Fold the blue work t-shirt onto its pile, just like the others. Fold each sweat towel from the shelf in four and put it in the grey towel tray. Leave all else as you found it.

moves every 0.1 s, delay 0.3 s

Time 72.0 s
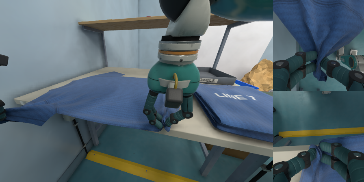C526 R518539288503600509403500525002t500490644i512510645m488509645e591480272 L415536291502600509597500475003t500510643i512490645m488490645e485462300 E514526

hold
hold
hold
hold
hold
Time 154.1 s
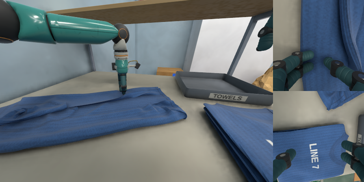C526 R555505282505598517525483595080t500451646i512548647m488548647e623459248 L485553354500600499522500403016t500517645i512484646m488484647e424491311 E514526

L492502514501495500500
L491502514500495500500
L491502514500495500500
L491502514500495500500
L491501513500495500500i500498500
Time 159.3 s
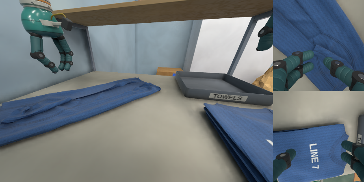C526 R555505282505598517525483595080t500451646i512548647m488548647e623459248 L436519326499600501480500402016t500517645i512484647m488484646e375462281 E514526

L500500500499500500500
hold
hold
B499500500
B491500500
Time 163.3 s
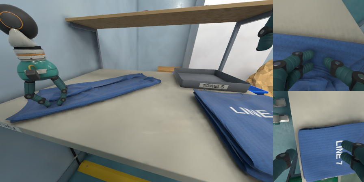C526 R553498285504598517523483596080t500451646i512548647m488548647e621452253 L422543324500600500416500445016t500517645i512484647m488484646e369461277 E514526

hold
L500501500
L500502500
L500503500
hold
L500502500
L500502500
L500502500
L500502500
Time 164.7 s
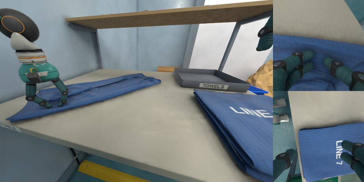C526 R553498285504598517523483596080t500451646i512548647m488548647e621452253 L422545324500600500417500445016t500517645i512484647m488484646e369463277 E514526

L500502500
L500502500
hold
hold
L501501499
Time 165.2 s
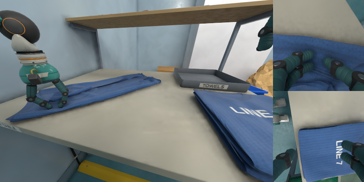C526 R553498285504598517523483596080t500451646i512548647m488548647e621452253 L422546324500600500417500445016t500517645i512484647m488485646e369463277 E514526

L502502497500499500500m500499501
L504502496500498500500
L506501494500498500500t500499500i500499500
L508501493500497500500
L509502492500497500500
L510502491500496500500i500499500
L511501490500496500500m500498500
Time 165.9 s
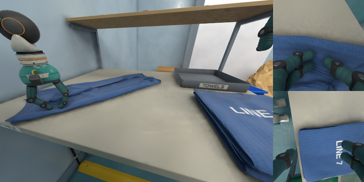C526 R553498285504598517523483596080t500451646i512548647m488548647e621452253 L424546322500600500418500443015t500517645i512485646m488484647e369463277 E514526

L513502489499496500500t500501500
L514502488499495500500
L515501488500494500500
L515501489500495500500t500501501
L515502489499495499500i500499501m500499501
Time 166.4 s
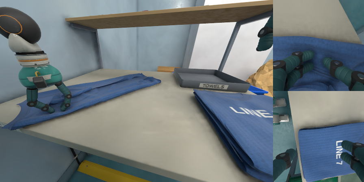C526 R553498285504598517523483596080t500451646i512548647m488548647e621452253 L430546318500600500423500436015t500517645i512484646m488484646e370466279 E514526

L516502489500494499500
L516501489500494500500
L516502490499495500500
L516502491499495500500
L516502490500495500500
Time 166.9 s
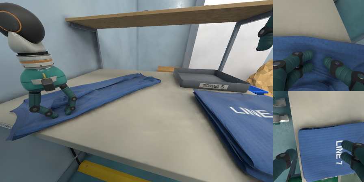C526 R553498285504598517523483596080t500451646i512548647m488548647e621452253 L439546311500600501431500428016t500517646i512484647m488484647e372470282 E514526

L516502490500495500500
L517502491500494500500
L517502492500494500500
L517501492499495499500
L517501492499495499500
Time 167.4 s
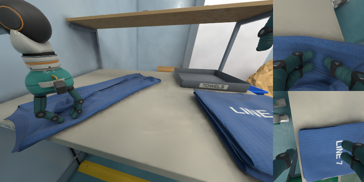C526 R553498285504598517523483596080t500451646i512548647m488548647e621452253 L447546307500600501438500421016t500517646i512484647m488484647e376477286 E514526

L517502493500495500500
L518502493500494500500t500500499i500499501
L518501493500494500500
L518501494500495500500
L517502495500495500500
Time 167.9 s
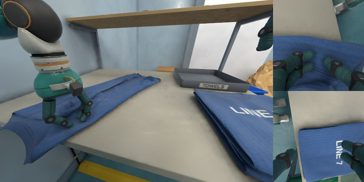C526 R553498285504598517523483596080t500451646i512548647m488548647e621452253 L456546303500600500447500415016t500517646i512484647m488484647e382484291 E514526

L517502495500494500500i500498500
L518501495500494500500
L518501495500495500500t500501501
L518501496500495500500
L518502496500494500500
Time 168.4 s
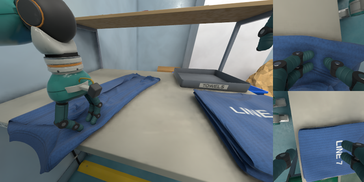C526 R553498285504598517523483596080t500451646i512548647m488548647e621452254 L464546301500600500455500411016t500517645i512484647m488484647e390490296 E514526

L518502497500494500500
L518501497499495499500
L518501497499495500500
L518502498500495500500m500499500
L517502498500495500500
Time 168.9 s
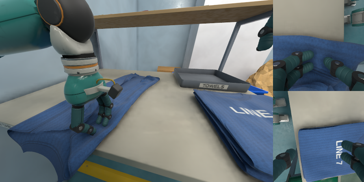C526 R553498285504598517523483596080t500451646i512548647m488548647e621452254 L475546299500600500465500406017t500517645i512484646m488484647e400496300 E514526

L515501498500495500500
L513501499500496500500t500500501i500499501
L512501500500497499500
L511502500500497499500
L509502500500497500500
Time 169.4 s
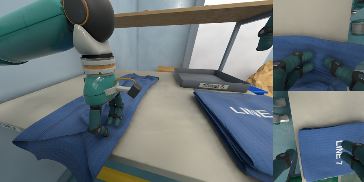C526 R553498285504598517523483596080t500451646i512548647m488548647e621452254 L483546298500600500473500404017t500517646i512484646m488484646e409499303 E514526

L507501499500498500500t500500499
L505502499500498500500
L503502500
L501501500t500501500
Li500499500
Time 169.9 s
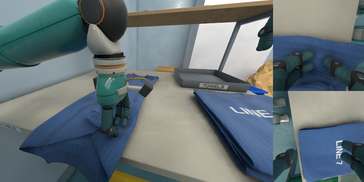C526 R553498285504598517523483596080t500451646i512548647m488548647e621452254 L487546298500600500477500403016t500517646i512484647m488484646e413501304 E514526

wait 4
Lt500501501
hold
L500499500500501500500t500509501i500492501m500492501
L500492500t500519500i500481500m500481500e500487507
L500484500501501500500t500528499i500472499m500472499e500476511
L500477500502501499500t500519499i500482499m500482499e500470512
L499473501505501499500t500506500i500493500m500493500e499471510
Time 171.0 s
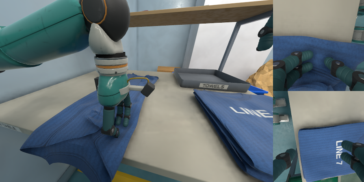C526 R553498285504598517523483596080t500451646i512548647m488548647e621452254 L487545298500600500477500403031t500525646i512477647m488477647e414499306 E514526

L496473504509501498500t500498500i500501500m500501500e496477507
L493474509513501497500e491481503
L489476515514500496500t500498500e485482500
L486475521515500496500i500501500m500501500
L482477525515500496500
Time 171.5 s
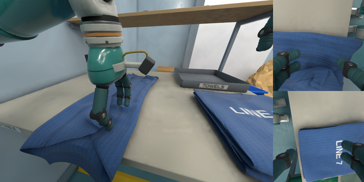C526 R553498285504598517523483596080t500451646i512548647m488548647e621452253 L485532300503599514476514404062t500540646i512461647m488461647e412486310 E514526

L482479527514500497500
L483484524511500498500
L488489518508500498500
L494495509
hold
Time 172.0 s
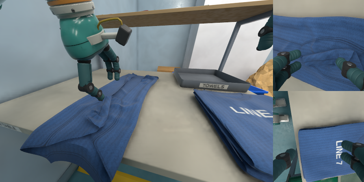C526 R553498285504598517523483596080t500451646i512548647m488548647e621452253 L477519313509592538478539411061t500539646i512462647m488462647e399476306 E514526

hold
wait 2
B499501500
B492504500
B480510500
B468516500
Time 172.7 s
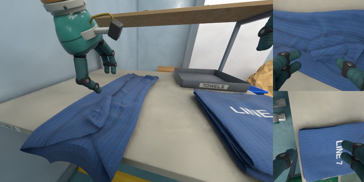C526 R553498285504598517523483596080t500451646i512548647m488548647e621452253 L475518316510591541478542412061t500539646i512462647m488462647e396474304 E514526

B459521500
B452524500
B446527500
L500500500 B443528499
B443529499
